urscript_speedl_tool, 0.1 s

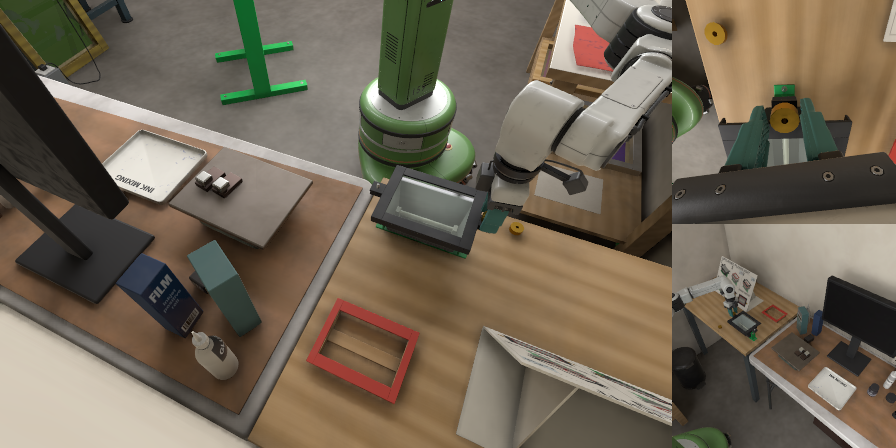R 264 563 410, 1 100 -1, -27 0 -96, 35. Base. Camera 692, -2 81 58, 100 3 0

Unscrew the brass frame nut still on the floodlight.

speedl(in_tool([0.000, 0.000, 0.000, 0.02, -0.03, 2.12]), a=5)
rq_move(161)
set_base([0.000, 0.000, 0.00])
